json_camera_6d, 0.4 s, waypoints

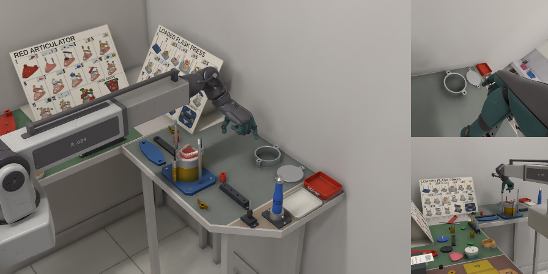R 117 -11 1847, 3 80 60, 92 21 -32, 65, tips 15 -10 122, 15 103 118, 6 36 86, -9 31 78, -18 32 70. Base. Camera 2029, -1 -82 -57
{"arm": {"position": [0.117, -0.011, 1.847], "rotation": [0.388, -0.564, 0.729, 0.921, 0.215, -0.324], "gripper": 0.065, "thumb": [0.015, -0.010, 0.122], "index": [0.015, 0.103, 0.118], "middle": [0.006, 0.036, 0.086], "ring": [-0.009, 0.031, 0.078], "little": [-0.018, 0.032, 0.070]}, "base": [0.000, 0.000, 0.000]}

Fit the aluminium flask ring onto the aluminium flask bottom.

{"arm": {"position": [0.206, 0.011, 1.898], "rotation": [0.152, -0.576, 0.803, 0.988, 0.076, -0.132], "gripper": 0.065, "thumb": [0.015, -0.010, 0.122], "index": [0.015, 0.103, 0.118], "middle": [0.006, 0.036, 0.087], "ring": [-0.009, 0.032, 0.077], "little": [-0.018, 0.032, 0.071]}, "base": [0.000, 0.000, 0.000]}
